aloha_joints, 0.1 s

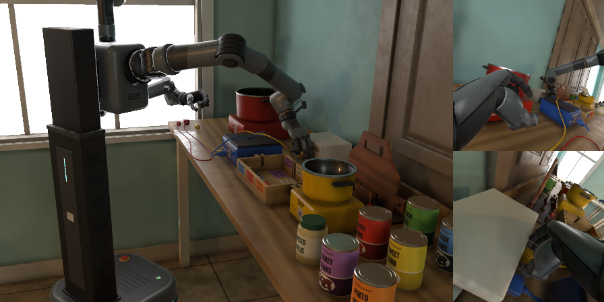R joints 79 95 -111 81 -107 72 -44, 440 -628 42, 16 -12 -98, -55 -84 1, 33, tips 16 22 123, 26 71 125, 6 71 124, -13 40 64. L joints 21 27 -27 105 110 -52 -14, 468 -79 139, -45 -81 -37, -65 58 -49, 24, tips 17 -19 123, 26 -74 125, 6 -44 75, -13 -40 66. Torso joints 634. Base. Camera -988 -1452 574, 73 61 -31, 65 -76 1
[0.361, 0.466, -0.471, 1.829, 1.924, -0.906, -0.252, 0.25, 0.017, -0.019, 0.123, 0.026, -0.074, 0.125, 0.006, -0.044, 0.075, -0.013, -0.040, 0.066, 1.382, 1.657, -1.944, 1.412, -1.872, 1.262, -0.759, 0.34, 0.016, 0.022, 0.123, 0.026, 0.071, 0.125, 0.006, 0.071, 0.124, -0.013, 0.040, 0.064, 0.634, 0.000, 0.000, 0.000]

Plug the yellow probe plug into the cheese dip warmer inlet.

[0.360, 0.466, -0.471, 1.831, 1.924, -0.906, -0.252, 0.25, 0.016, -0.018, 0.123, 0.026, -0.073, 0.125, 0.006, -0.044, 0.075, -0.013, -0.040, 0.067, 1.393, 1.678, -1.940, 1.434, -1.879, 1.277, -0.761, 0.33, 0.016, 0.022, 0.123, 0.026, 0.071, 0.125, 0.006, 0.071, 0.124, -0.013, 0.040, 0.066, 0.634, 0.000, 0.000, 0.000]
